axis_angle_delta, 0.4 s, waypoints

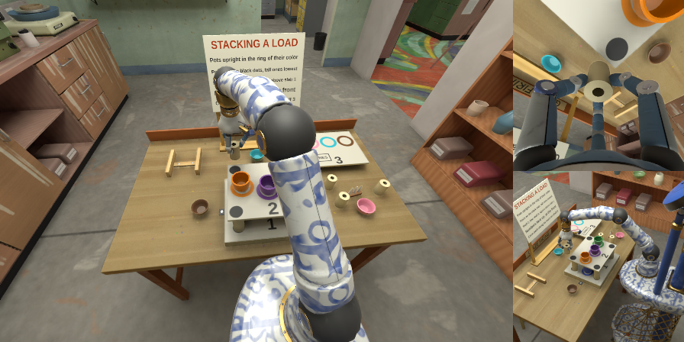R 593 172 234, 5 1 -100, -19 98 0, 34, tips 0 -26 146, 22 13 146, -21 11 146. Base. Head -6 49. Camera 18 143 737, 66 -7 -75, -10 -99 0

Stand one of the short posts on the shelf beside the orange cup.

position: -5.1 0.2 -1.4; rotation: -0.13 0.99 0.05 0.7; gripper: 2.0; thumb: 0.0 1.0 -0.4; index: -1.4 -0.8 -0.6; middle: 1.4 -0.7 -0.6
base: 0.0 0.0 0.0
